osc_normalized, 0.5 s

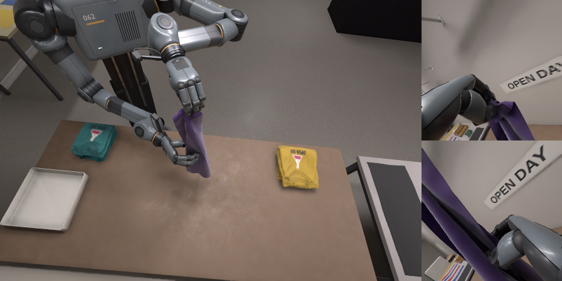R 623 78 416, 43 89 -10, 90 -44 0, 13, tips 17 32 124, 25 61 124, 6 61 124, -14 62 121. L 595 65 645, 53 -2 -85, -85 0 -53, 0, tips 17 -45 120, 25 -59 124, 6 -58 123, -13 -54 121. Base. Camera 908 -82 1085, -39 30 -87, 50 86 7

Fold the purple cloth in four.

[-0.001, -0.002, -0.001, 0.000, 0.000, 0.110, 0.73, 0.000, 0.000, 0.000, 0.000, 0.000, 0.000, 0.000, 0.000, 0.000, 0.000, 0.000, 0.000, 0.047, 0.044, -0.095, 0.000, 0.000, 0.000, 1.00, 0.000, 0.000, 0.000, 0.000, 0.000, 0.000, 0.000, 0.000, 0.000, 0.000, 0.000, 0.000, 0.000, 0.000, 0.000]
